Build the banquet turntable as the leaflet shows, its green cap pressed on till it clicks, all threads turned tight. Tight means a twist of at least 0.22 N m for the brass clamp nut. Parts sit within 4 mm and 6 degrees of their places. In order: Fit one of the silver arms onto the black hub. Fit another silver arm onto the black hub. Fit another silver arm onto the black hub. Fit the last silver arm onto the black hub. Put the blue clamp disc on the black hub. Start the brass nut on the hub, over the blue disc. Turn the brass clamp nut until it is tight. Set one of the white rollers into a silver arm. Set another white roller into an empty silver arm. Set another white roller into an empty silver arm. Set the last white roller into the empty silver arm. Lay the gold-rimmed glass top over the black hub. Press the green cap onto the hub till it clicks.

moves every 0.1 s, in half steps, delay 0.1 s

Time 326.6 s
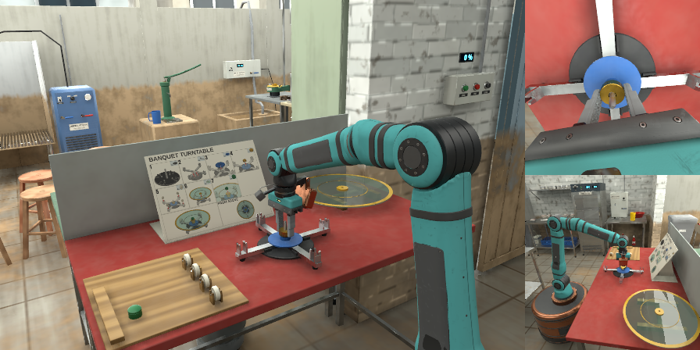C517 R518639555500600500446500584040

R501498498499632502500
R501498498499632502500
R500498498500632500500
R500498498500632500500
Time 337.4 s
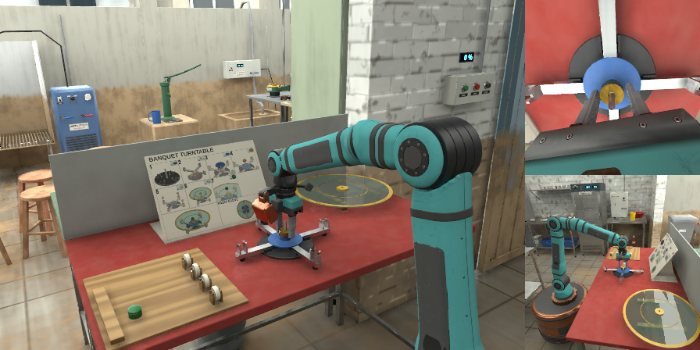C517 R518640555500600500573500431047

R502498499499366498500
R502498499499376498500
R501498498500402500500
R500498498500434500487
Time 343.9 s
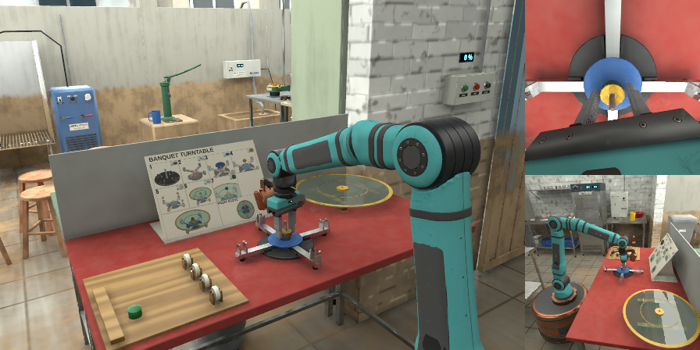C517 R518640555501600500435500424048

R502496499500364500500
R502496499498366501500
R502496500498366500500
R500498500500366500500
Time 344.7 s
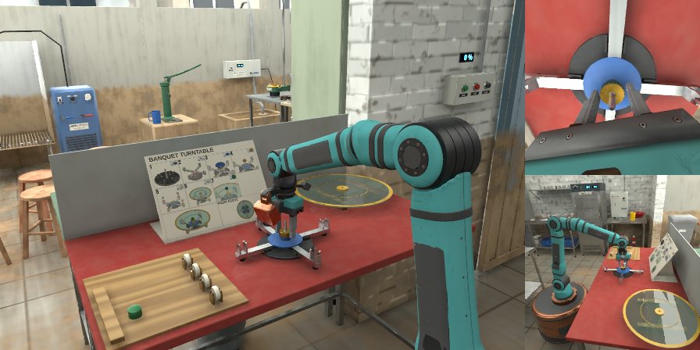C517 R518640555500600500581500441048

R501498497500380500500
R502498498500404500500
R500498500500438500486
R500498500500468500500
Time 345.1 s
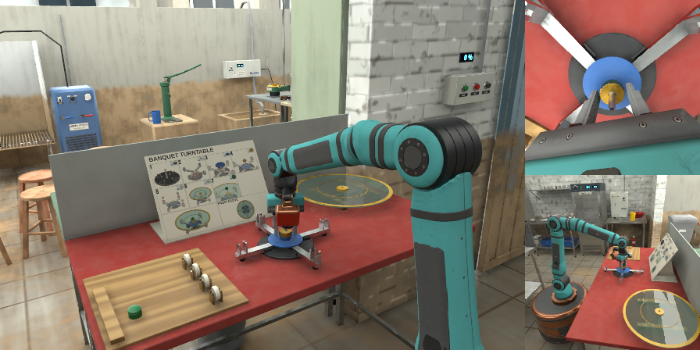C517 R518640555500600500599500510048

hold
hold
R502496500500526500493
R502496500500570500504
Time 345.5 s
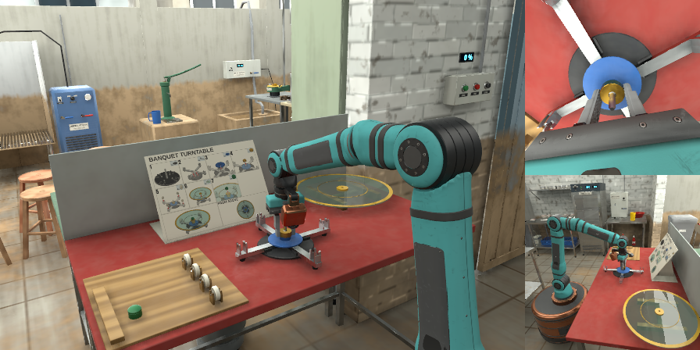C517 R518640555500600500597500525039

R502498500500610500500
R502498500500632500500
R502498500500638500500
R502498499500638500500
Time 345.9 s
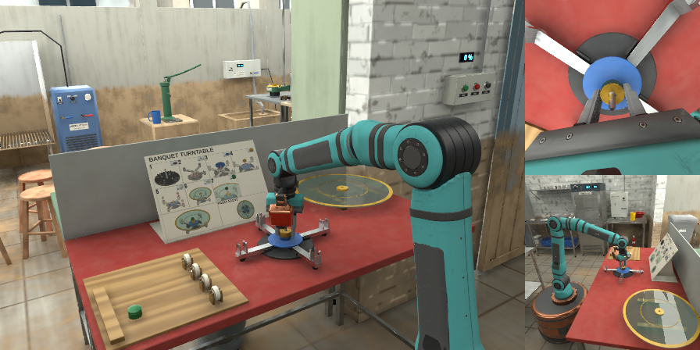C517 R517640555500600500596500473039

R502498499500638500500
R502498499500638500500
R503498500500638500500
R503498499500638500500
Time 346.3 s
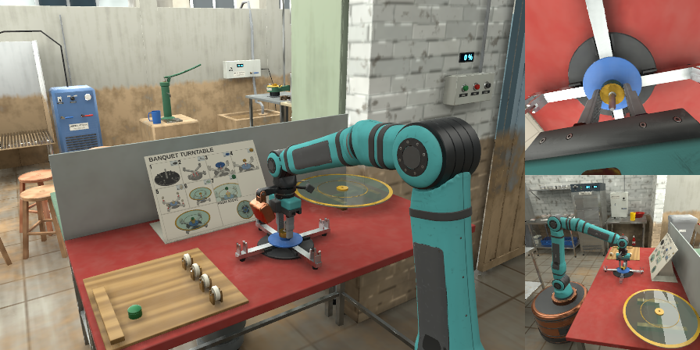C517 R517640555500600500545500411039

R502498499500638500500
R504498498500638500500
R504498497500638500500
R503498497500638500500
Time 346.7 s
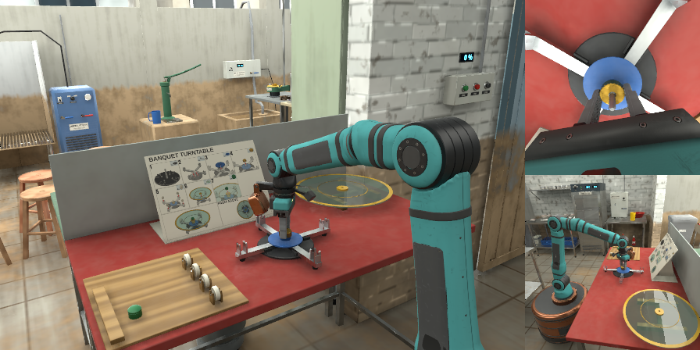C517 R517641555500600500465500406039

R503498498500638500500
R503498497500638500500
R502498497500638500500
R502496496500640500500
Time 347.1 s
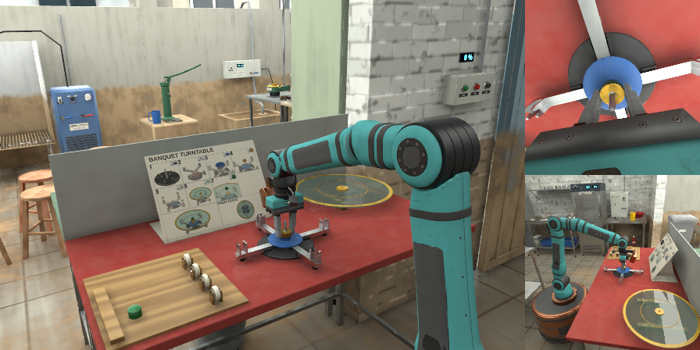C517 R517641556500600500408500462039

R503496496500640500500
R502496496500638500500
R501496498500638500500
R501496497500638500500
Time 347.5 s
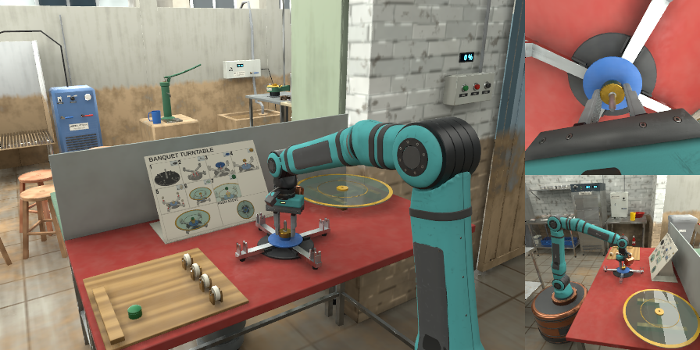C517 R518641555500600500409500542039

R502496499500616500500
R501498499500570500500
R503498499
R503498499500508500500
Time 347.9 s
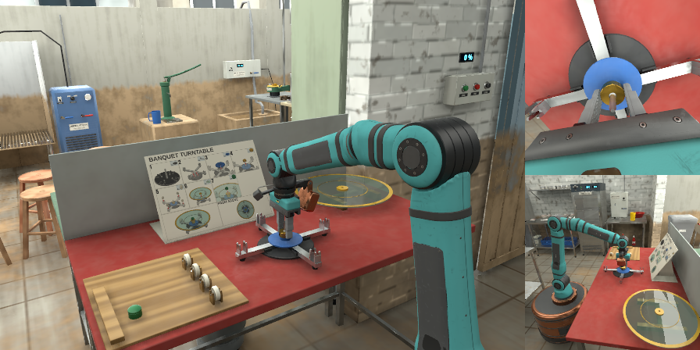C517 R517640555500600500456500590039

hold
hold
R503498499500546500500
R503498499500590500500
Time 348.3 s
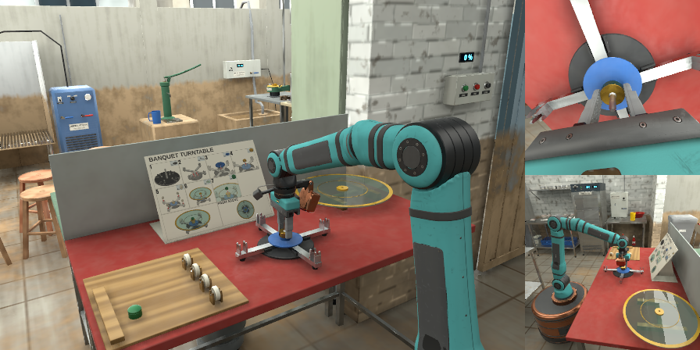C517 R517640555500600500458500591039

R501498498500624500500
R502498498500624500500
R502498498500588500500
hold
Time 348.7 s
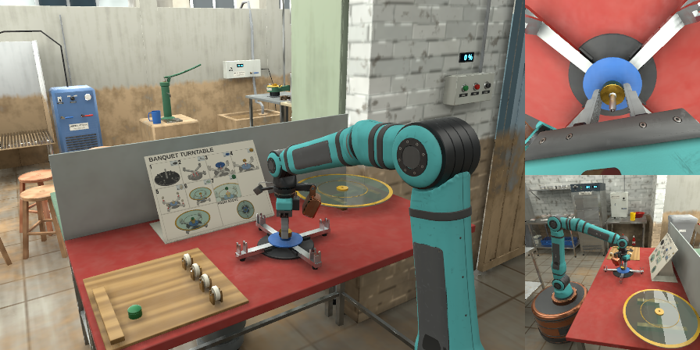C517 R517641555500600500517500599040

hold
hold
hold
R501498497500502500490
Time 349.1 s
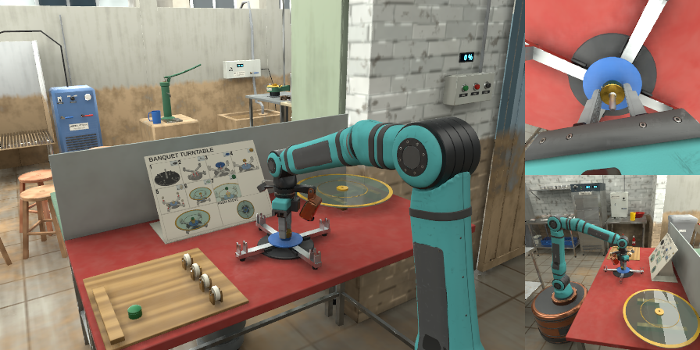C517 R518641555500600500536500593040

hold
R501498497500512500500
R501498497500534500500
R501498497500552500500
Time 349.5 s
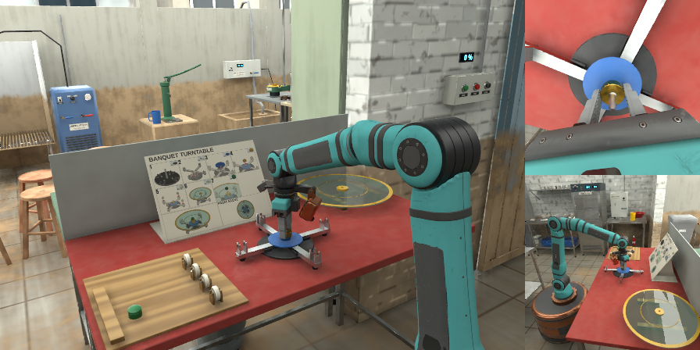C517 R518641555500600500539500592040

R501498497500564500500
R501498497500554500500
hold
hold
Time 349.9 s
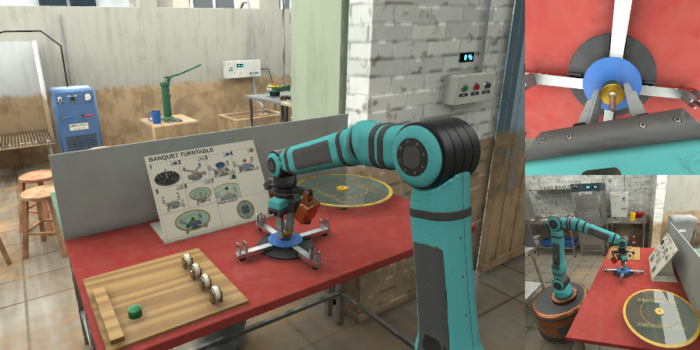C517 R518641555500600500566500575040

hold
hold
hold
R500496497500504500510
R500496497500504500508
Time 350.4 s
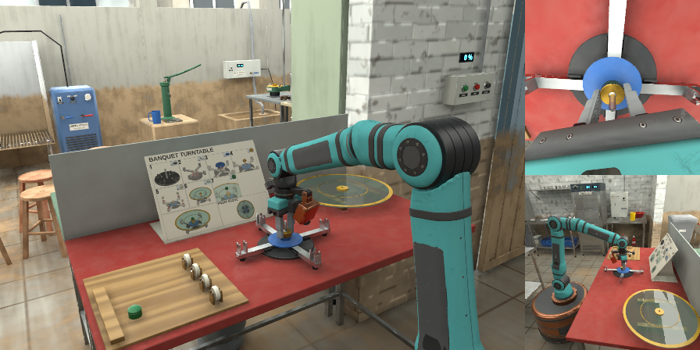C517 R518641555500600500568500573050

hold
hold
R503490500
R501476499
R501450499
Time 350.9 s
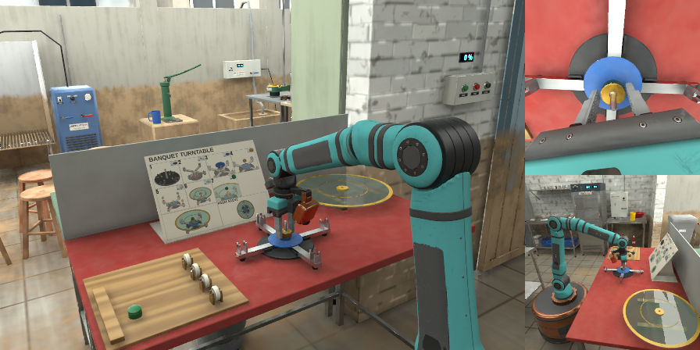C517 R517640555500600500569500572047

R500424497
R482414490499490499500
R450422473493472493500
R414442457489454485500
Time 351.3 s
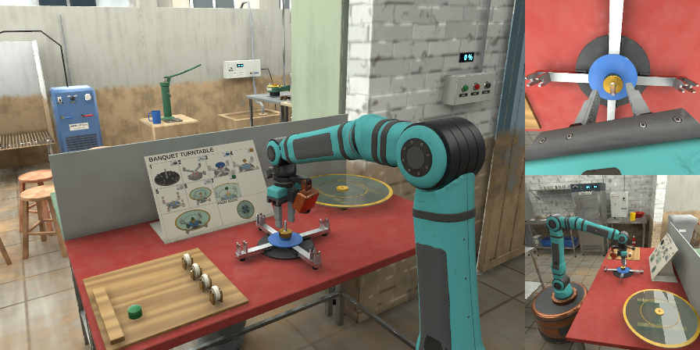C517 R517629555500600500568500573047

R388462445488442479500
R376476439488434477500
R373484436489432474500
R374490437492432473500
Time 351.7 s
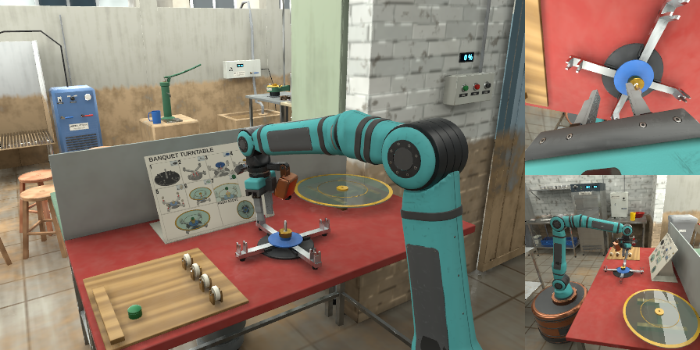C517 R500621547512599495542499591047

R374496439493432473500
R374506442496432474500
R375516444499432474500
R377528446504434474500
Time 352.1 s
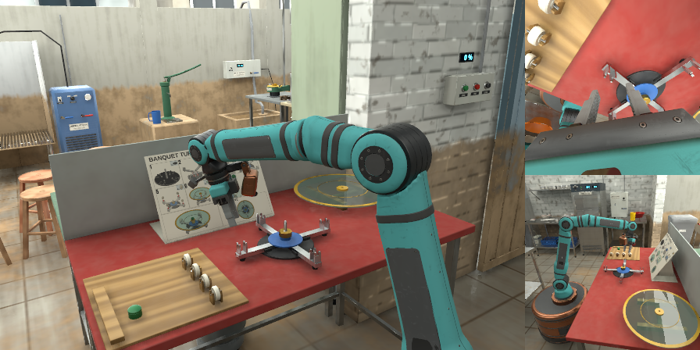C517 R477621536530595500501500600047

R378536449506436474500
R389544454508442479500
R409550462507452483500
R438546473506466490500
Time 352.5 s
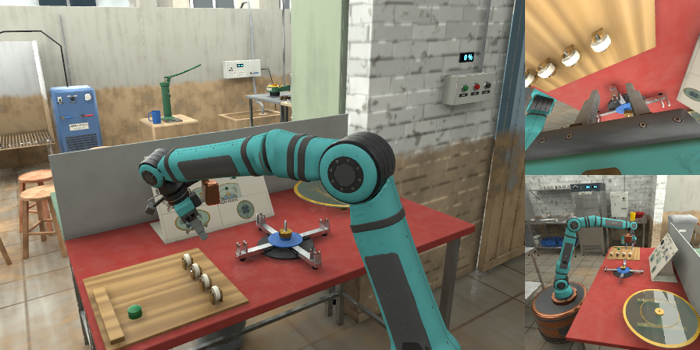C517 R455627527542589517463500593047

R469534487503482495500
R490520494
hold
hold
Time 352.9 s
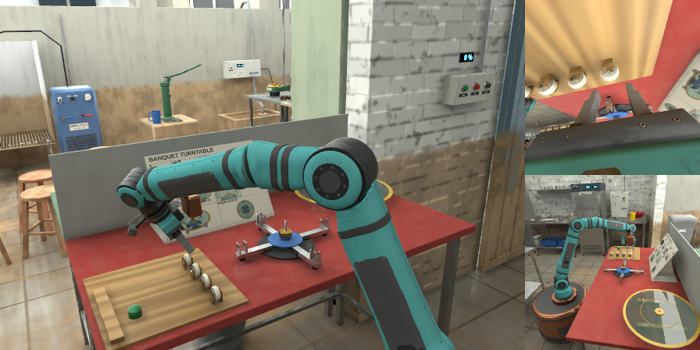C517 R447634524544586525449500586047

hold
hold
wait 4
R503508499
R503522499
